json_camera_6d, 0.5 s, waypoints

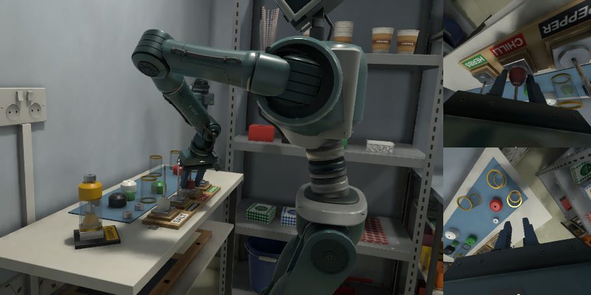R -88 -99 1437, -4 98 17, 72 -9 69, 24. L -100 114 1130, -29 81 51, -83 5 -55, 40. Base. Camera 369, 5 -98 -18
{"right": {"position": [-0.088, -0.099, 1.437], "rotation": [-0.690, -0.155, 0.707, 0.722, -0.088, 0.686], "gripper": 0.024}, "left": {"position": [-0.100, 0.114, 1.130], "rotation": [0.477, 0.580, -0.661, -0.831, 0.053, -0.554], "gripper": 0.040}, "base": [0.000, 0.000, 0.000]}

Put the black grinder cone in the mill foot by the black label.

{"right": {"position": [-0.088, -0.098, 1.437], "rotation": [-0.690, -0.155, 0.707, 0.722, -0.088, 0.686], "gripper": 0.024}, "left": {"position": [-0.099, 0.096, 1.127], "rotation": [0.476, 0.580, -0.661, -0.831, 0.051, -0.554], "gripper": 0.047}, "base": [0.000, 0.000, 0.000]}
